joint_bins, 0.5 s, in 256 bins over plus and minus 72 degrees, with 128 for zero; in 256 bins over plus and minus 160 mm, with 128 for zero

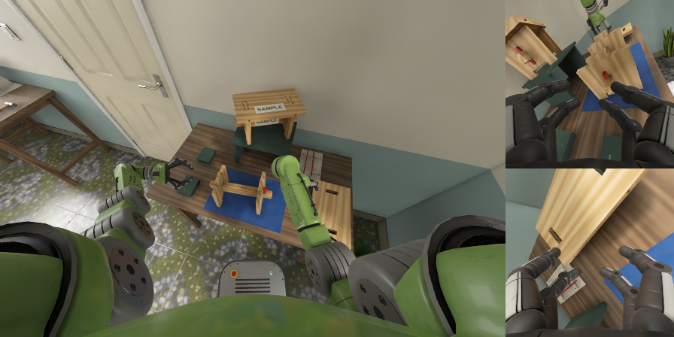R joints -13 -38 88 43 110 120 36, 436 -242 131, 3 -50 -87, -39 79 -47, 86, tips 18 -51 147, 18 51 147, -18 23 147, -18 -23 146. L joints 39 46 -3 25 128 -152 -3, 522 286 166, 11 -97 -20, -82 3 -57, 56, tips 18 36 136, 18 -36 136, -18 -23 146, -18 23 146. Torso joints 777. Base. Camera 104 1 832, 55 -1 -83, -1 -100 0

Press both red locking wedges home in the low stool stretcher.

129 127 124 152 151 141 66 175 128 128 128 128 128 128 128 128 128 128 128 128 117 116 141 153 115 120 98 113 128 128 128 128 128 128 128 128 128 128 128 128 126 128 128 128
